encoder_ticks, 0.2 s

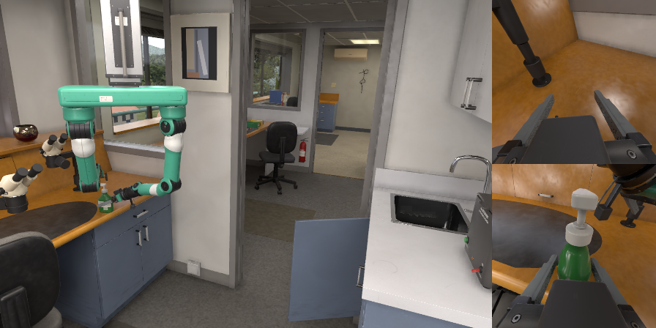R joints -41 -1 81 53 -25 -60, 291 166 811, 41 81 -41, 89 -45 1, 65. L joints 0 11 88 0 -42 0, 535 200 872, 84 0 -54, 0 -100 0, 80. Torso joints 613. Base. Camera -1594 3 1559, 90 -33 -28, -34 -94 3
1577,2036,2969,2653,1765,1365,65,2048,2178,3047,2048,1571,2048,80,613,0,0,2048

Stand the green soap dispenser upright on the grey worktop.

1577,2036,2969,2653,1765,1364,25,2048,2178,3047,2048,1571,2048,80,613,0,0,2048
